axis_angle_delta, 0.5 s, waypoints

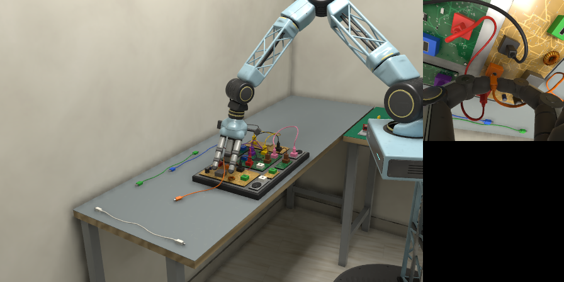R 681 -53 64, 15 7 -99, 4 100 7, 4, tips 0 -15 158, 30 126 156, 0 12 159, -30 127 155. Base. Camera 443 1474 739, 18 -92 -36, -98 -19 -3

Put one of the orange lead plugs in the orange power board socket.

position: 0.0 0.4 -1.1; gripper: 0.0; thumb: 0.0 1.8 -1.1; index: 0.0 0.0 0.0; middle: 0.0 -2.6 -1.7; ring: 0.0 0.0 0.1
base: 0.0 0.0 0.0
